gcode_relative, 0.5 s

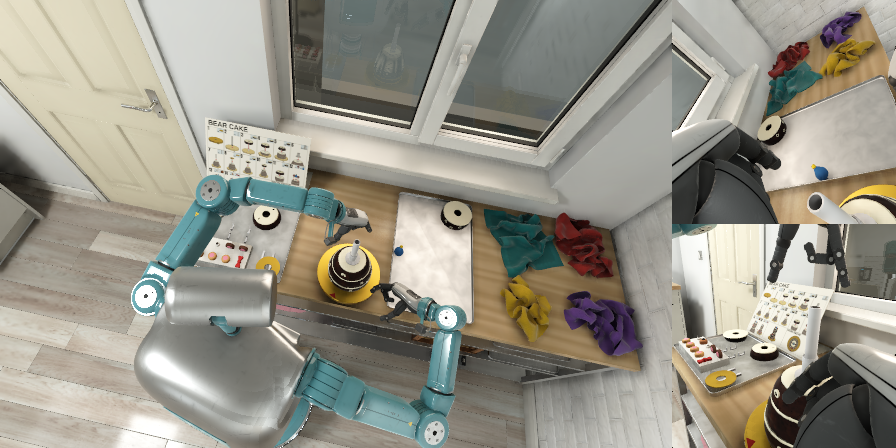R 364 -293 224, -38 54 -75, 72 69 13, 48, tips 15 4 125, 15 90 125, 6 44 74. L 488 -137 334, -2 -3 -100, -72 70 -1, 71, tips 15 12 123, 16 -104 124, 6 -43 74. Base. Camera -2 -239 1263, 47 15 -87, 42 -90 7

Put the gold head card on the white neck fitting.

T1 G91 G1 X0.0 Y0.0 Z0.0 A0.0 B0.0 C0.0 S47.9
T2 G91 G1 X-37.4 Y121.3 Z-18.2 A-11.4 B9.4 C4.3 S71.1
